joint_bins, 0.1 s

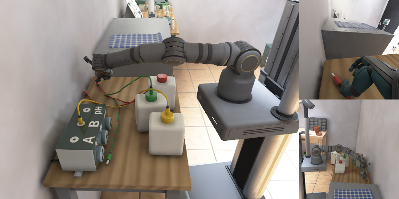R joints -1 78 -44 45 -1 59 141, 605 -291 31, 45 -34 -83, -72 -68 -12, 15, tips 14 20 90, 14 58 91, 5 37 63. Torso joints 529. Base. Camera 522 714 591, -13 -81 -57, -99 15 1

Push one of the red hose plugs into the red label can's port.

128 131 128 127 128 124 129 49 128 128 128 128 128 128 128 128 128 128 128 128 128
